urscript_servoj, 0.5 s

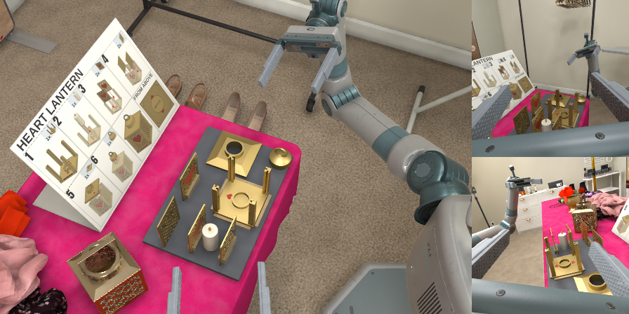R joints 38 57 35 111 -54 91 11, 424 -408 231, 44 89 -11, 82 -45 -36, 128. L joints 78 31 -23 96 -60 72 -12, 576 83 316, 1 -100 -7, -99 -2 10, 128. Torso joints 315. Base. Camera 556 413 1150, -1 -56 -83, -100 1 1
servoj([0.6689, 0.9920, 0.6175, 1.9358, -0.9338, 1.5889, 0.1973]) # right
rq_move(0) # right
servoj([1.3672, 0.5483, -0.3934, 1.6690, -1.0523, 1.2481, -0.2162]) # left
rq_move(0) # left
set_torso([0.315])
set_base([0.000, 0.000, 0.0000])

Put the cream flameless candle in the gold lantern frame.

servoj([0.9529, 0.8905, 0.2129, 1.8652, -0.9603, 1.6005, 0.4061]) # right
servoj([1.3655, 0.5489, -0.3927, 1.6708, -1.0519, 1.2476, -0.2166]) # left
set_torso([0.316])
